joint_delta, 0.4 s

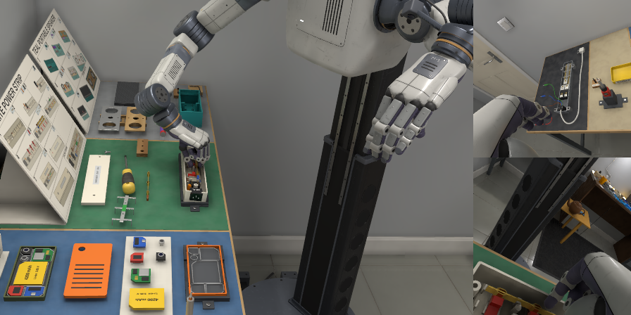R joints 18 45 -50 95 85 -86 -107, 304 -210 44, -8 5 -100, -75 66 10, 4, tips 15 32 124, 16 59 125, 7 44 74, -10 41 66, -22 39 60. L joints -9 75 41 120 78 -89 19, 429 454 466, 0 0 -100, -100 0 0, 96, tips 15 12 123, 21 -106 124, 4 -106 125, -13 -107 122, -28 -104 102. Torso joints 879. Base. Camera 1131 881 846, -58 -65 -49, -78 62 10

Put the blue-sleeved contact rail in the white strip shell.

R503514508535513489525507t501499500i498514502m500500500r500500500l500500500 L500501500500500500500500 B500500500
